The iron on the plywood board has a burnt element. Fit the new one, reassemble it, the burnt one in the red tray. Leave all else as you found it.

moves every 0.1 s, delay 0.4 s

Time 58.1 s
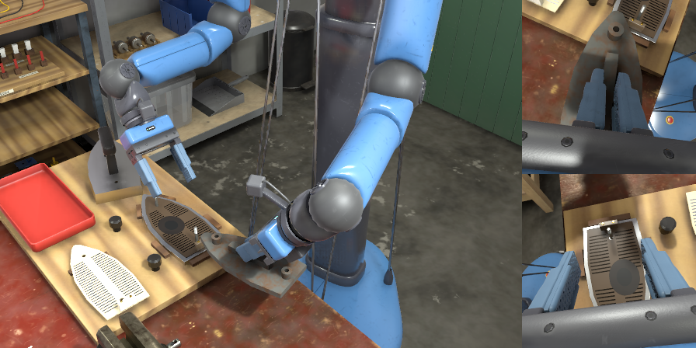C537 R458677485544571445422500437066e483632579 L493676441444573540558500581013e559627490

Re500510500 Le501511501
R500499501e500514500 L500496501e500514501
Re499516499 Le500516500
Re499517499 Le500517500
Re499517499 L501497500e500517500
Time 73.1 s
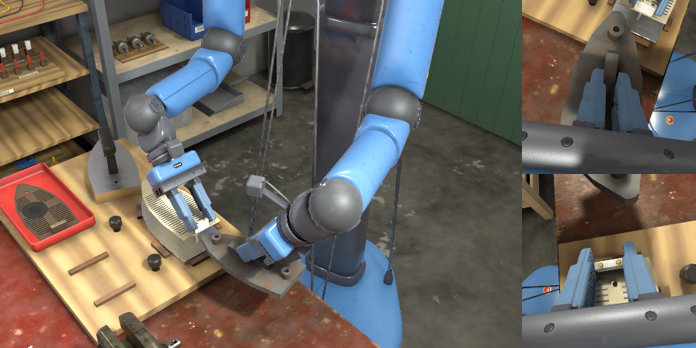C537 R472687469546571446423501436031e480644573 L493676441445573540558500581013e559639490

R500502500
R501503500
R501503501
R501502501
R500501501
R500501501500501500500
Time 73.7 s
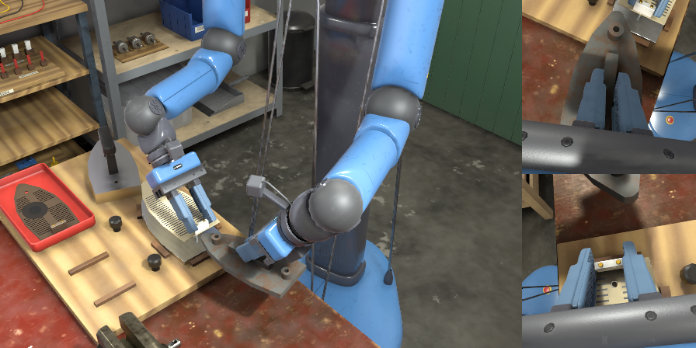C537 R472687468546571446423501436031e480644573 L493676441445573540558500581013e559639490

R500502500
R500503500
R500503501
R500506502
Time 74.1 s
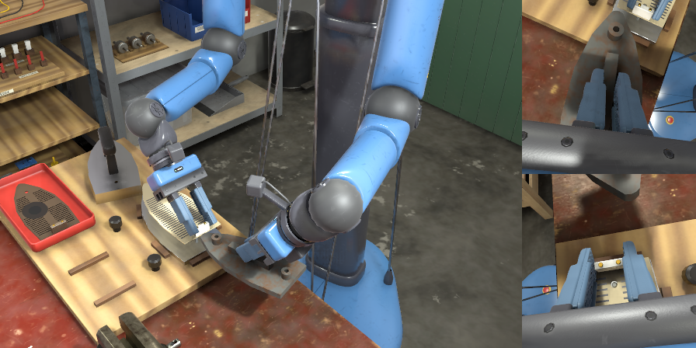C537 R472689468546571446423501436031e480644573 L493676441445573540558500581013e559639490

R500508501
R500505501
hold
hold
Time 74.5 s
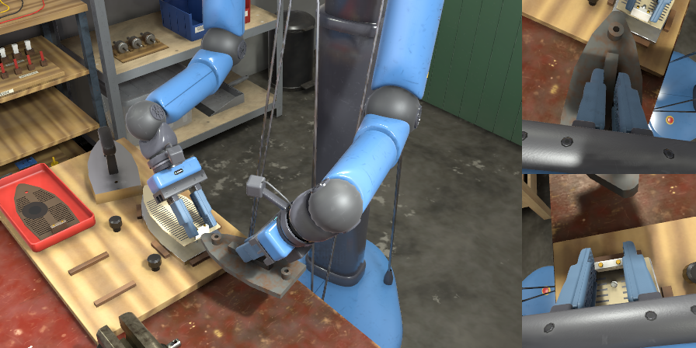C537 R472690468545571446422501437031e480644573 L493676441445573540558500581013e559639490

hold
R501502501
R501506501
R500508501
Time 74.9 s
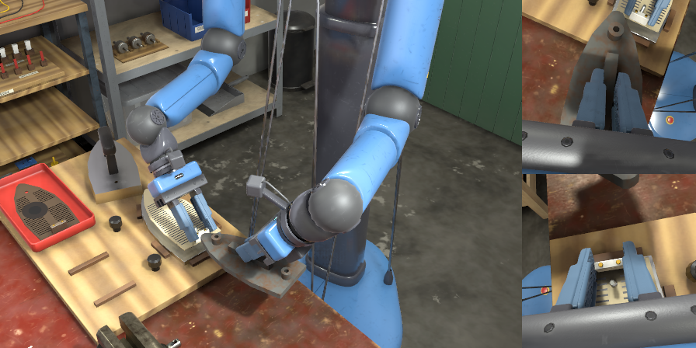C537 R472693468545571446422501437031e480644573 L493676441445573540558500581013e559639490

R500508500
R500506500
R500504501
R500502501
R500501501500499500514
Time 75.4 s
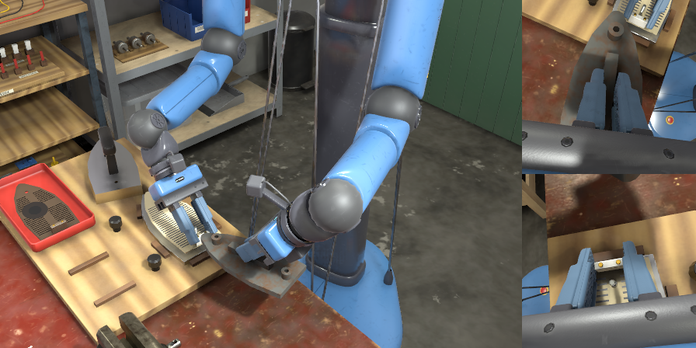C537 R472695469545571446423501437031e480644573 L493676441445573540558500581013e559639490

hold
hold
hold
hold
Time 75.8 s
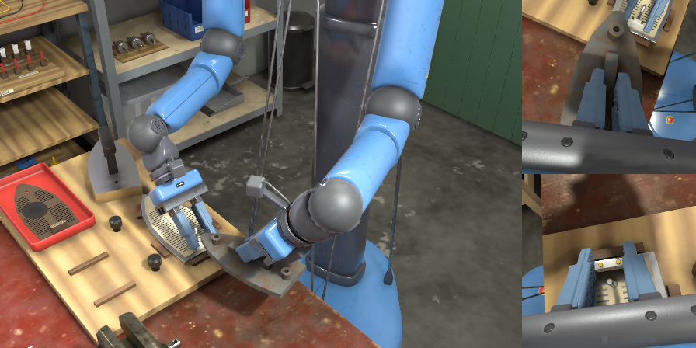C537 R472697468545571446422501437031e479644572 L493676441445573540558500581013e559639490

hold
R501498501
R501495501e501495501 Le500496501
R500490501e500490501 L501498501e500490501
R500486501e500486501 Le500486501
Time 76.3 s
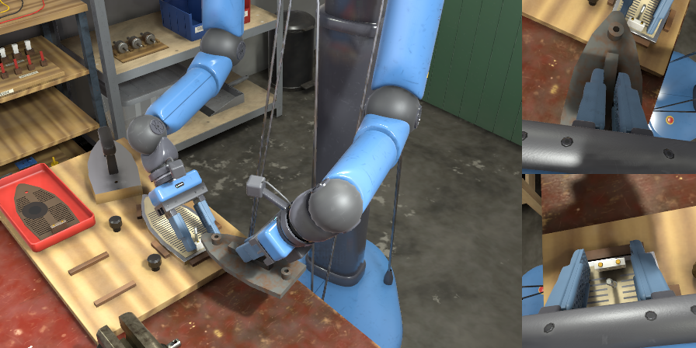C537 R472697468546571446423501436045e479644572 L493676441445573540558500581013e559639490

R500484501e500484501 Le500484501
R501483500e500482501 Le500482500
R501483500e500483500 L500496500e500483500
R500485501e500486501 Le500485500
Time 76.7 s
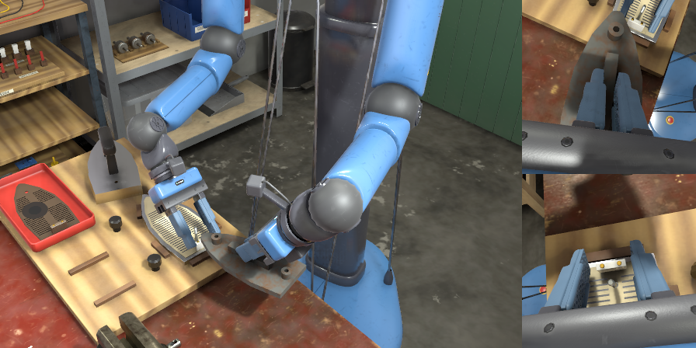C537 R472695468545571446423501436045e479642572 L493676441445573540558500581013e559637490

R500489501e500489501 Le500489500
R500493501e500494501
hold
hold
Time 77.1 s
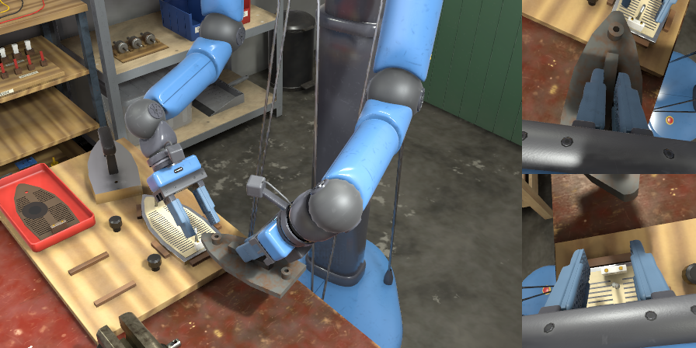C537 R472688468545571446423501436045e479635572 L492676441444573540558500581013e559630490

hold
hold
R493496509500503500500
R484493519500505501504
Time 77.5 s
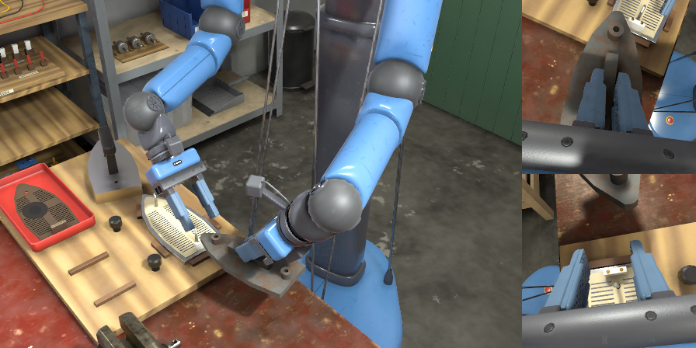C537 R472685468545571446423501436045e479632572 L492676441444573540558500581013e559627490

R476490529500507501500
R470487535501509501506 L500496502
R467485538501511501500 L495498509499501500500
R466485539500511500503 L488500517499503500500
R466485539500511500500 L481501526500504500500
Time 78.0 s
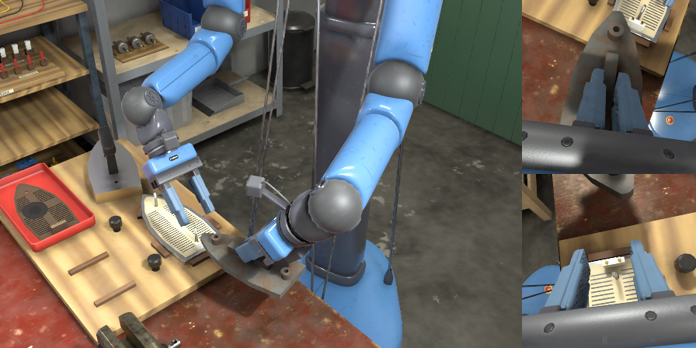C537 R469684472543571444421501439045e481632576 L492676441444573540558500581013e559627490

R466486539500510501500 L475502532500505500500
R465488540500509501500 L472503537500506500500
R465490541500508500500 L471502538500506500500
R466493542500505500500 L470502538500506500500
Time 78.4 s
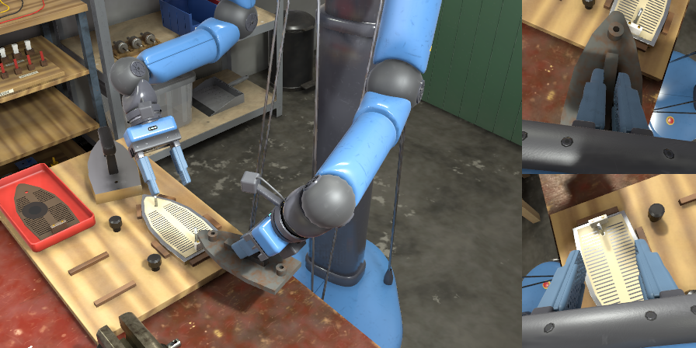C537 R455678488534572439412500452054e488632585 L490677445446573541560500580013e558627492

R468496543500503500503 L470502538500506500500
R468499544 L471501538500506501500
R468501543 L471500538500505501500
R468501542 L472500537500505500500
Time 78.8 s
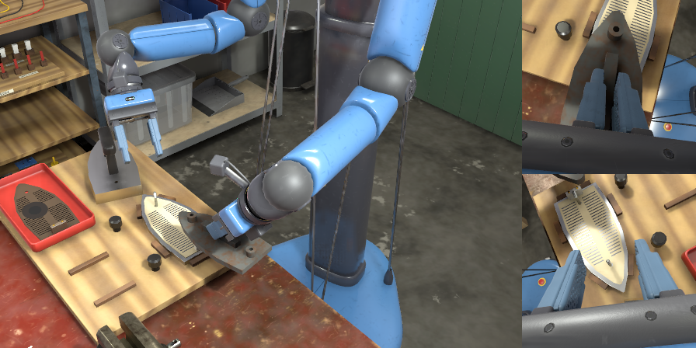C537 R439672506524572435406500465054e494631585 L478679460450574545566500575013e556628497

R470501541 L474500534501505500500
R475500534 L480502525501504501500
R482500524 L487504515500503501500
R491500513 L495502506
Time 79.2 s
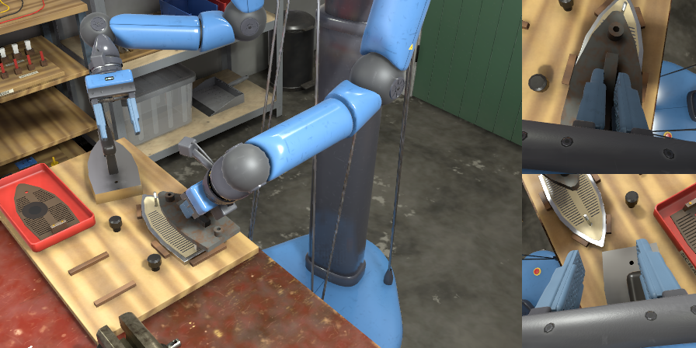C537 R426672525522571434405500468057e491632580 L464681477453574549573500569013e552628501

hold
L501497499
hold
hold
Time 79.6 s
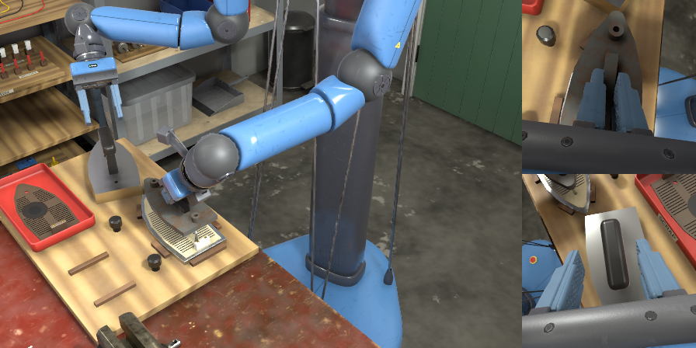C537 R414672540523571434405500468057e482632578 L455684489457573552577500564013e547627502

hold
L500496500
R500500500 L500496500
hold
